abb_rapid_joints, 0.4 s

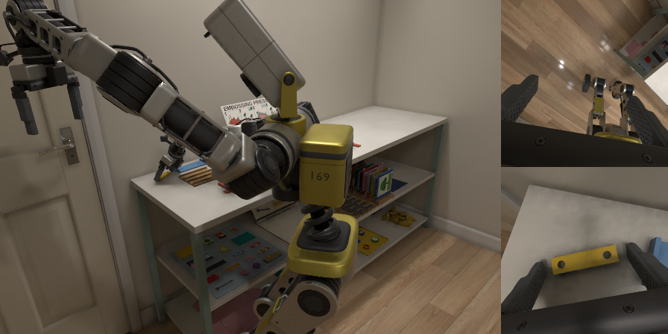R joints 64 35 -63 54 -125 52 21, 682 -333 20, 57 -3 -82, -4 -100 0, 100. L joints -33 146 50 59 130 -111 16, 458 316 441, 0 0 -100, 0 -100 0, 110. Torso joints 372. Base. Camera -203 863 622, 34 -86 -38, -93 -35 -5
T_ROB_R: MoveAbsJ [63.6,35.4,-63.4,53.6,-125.2,52.3,21.0], vmax, fine, tool0;
T_ROB_R: g_MoveTo 99.7;
T_ROB_L: MoveAbsJ [-33.0,146.4,49.6,58.9,129.9,-111.2,16.0], vmax, fine, tool0;
T_ROB_L: g_MoveTo 110.0;
Set_torso [372.2];
Set_base [0.0,0.0,0.0];

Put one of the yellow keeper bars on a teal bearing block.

T_ROB_R: MoveAbsJ [63.4,35.2,-63.5,53.4,-125.3,51.9,21.0], vmax, fine, tool0;
T_ROB_R: g_MoveTo 66.7;
